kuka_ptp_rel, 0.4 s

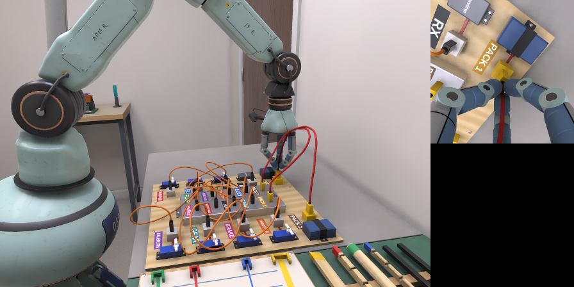R joints -1 30 97 0 45 -2, 506 13 70, 0 0 -100, 100 6 0, 4, tips 0 -9 147, 8 6 147, -10 5 148. Torso joints 270. Base. Camera 227 -670 367, 15 94 -31, 99 -17 -4

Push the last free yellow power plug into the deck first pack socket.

PTP_REL {A1 0.02, A2 -0.75, A3 -0.21, A4 0.01, A5 0.96, A6 -0.03}
GRIP(0.6)
